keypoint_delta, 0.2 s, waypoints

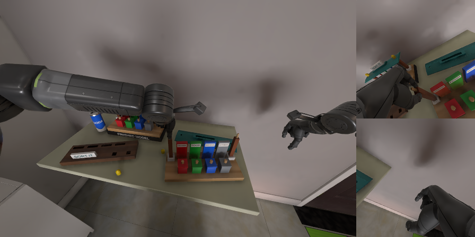R 476 381 366, 0 100 0, 33 0 94, 37, tips 15 11 124, 15 83 126, 6 43 74, -10 40 66, -21 39 59. L -34 322 348, 0 100 2, 3 2 -100, 4, tips 15 -33 124, 15 -61 125, 7 -45 63, -11 -43 56, -22 -42 51. Base. Camera 501, 0 58 82, 100 0 0

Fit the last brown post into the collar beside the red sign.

R500500500502500505499500496t500500500i500500500m500500500r500500500l499500500 L500506500500500505500500496t501490497i501509497m500500500r500500500l501501500 B500500500
